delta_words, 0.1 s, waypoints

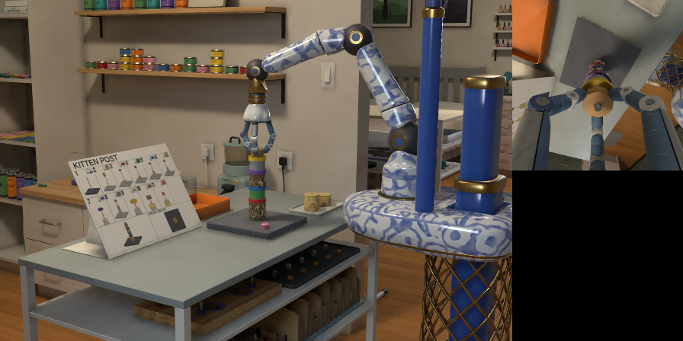R 4 364 2261, 0 100 0, 77 0 -64, 38, tips 0 -27 146, 24 13 146, -23 13 146. Base. Camera 620, 0 19 98, 100 0 0

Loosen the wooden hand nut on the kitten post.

R right 0 tipaway 0 close 15t500503499i497498499m502498499 B500500500
